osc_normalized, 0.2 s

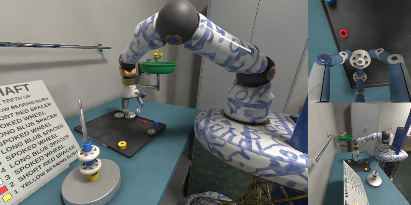R 532 77 47, -1 0 -100, 70 72 -1, 43, tips 0 -28 146, 27 15 146, -26 16 146. Base. Camera 147 603 338, 42 -85 -34, -90 -44 1

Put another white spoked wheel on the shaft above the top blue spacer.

[-0.004, 0.016, 0.028, 0.000, 0.000, 0.000, 0.60, 0.000, 0.000, 0.000, 0.000, 0.000, 0.000, 0.000, 0.000, 0.000, 0.000, 0.000, 0.000]
